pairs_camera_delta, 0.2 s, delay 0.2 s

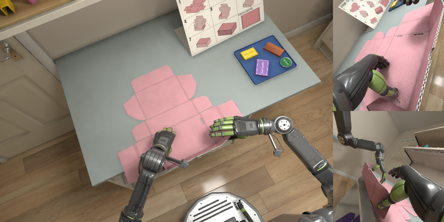R 216 98 958, -70 28 65, -71 -22 -67, 96, tips 16 -9 124, 21 102 125, 4 102 125, -12 103 122, -28 102 104. L 13 146 1024, 8 36 93, -25 91 -33, 77, tips 15 0 124, 21 -93 125, 4 -92 125, -12 -93 122, -28 -95 107. Base. Camera 1867, -9 -38 -92

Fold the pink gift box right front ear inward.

R: position x=-51 y=-23 z=+10 rotation rx=-8.3 ry=-3.0 rz=-9.7 grip=-5 thumb thumb_x=-1 thumb_y=+1 thumb_z=+0 index index_x=+0 index_y=-6 index_z=+0 middle middle_x=+0 middle_y=-5 middle_z=+0 ring ring_x=+0 ring_y=-6 ring_z=+0 little little_x=+0 little_y=-2 little_z=+1 | L: position x=+1 y=+8 z=+14 rotation rx=-0.6 ry=+0.2 rz=+0.1 grip=-1 thumb thumb_x=+1 thumb_y=-5 thumb_z=+1 index index_x=+0 index_y=+0 index_z=+0 middle middle_x=+0 middle_y=-9 middle_z=+1 ring ring_x=+0 ring_y=-1 ring_z=+0 little little_x=+0 little_y=+0 little_z=+0 | base forward=+0 left=+0 turn_left=+0.0
